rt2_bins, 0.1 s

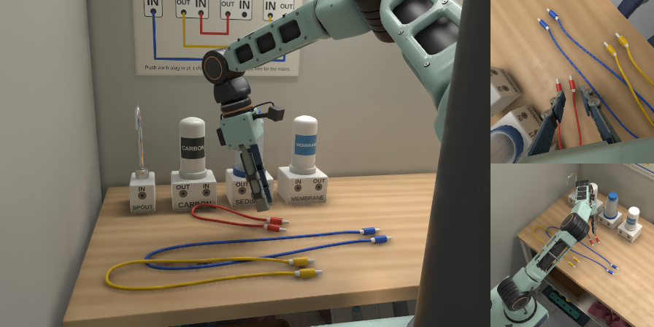R 594 67 75, -11 -28 -95, -92 39 -1, 36. Camera -205 260 382, 94 -18 -27, -18 -98 2

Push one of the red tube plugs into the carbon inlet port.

0 128 128 128 128 128 128 189
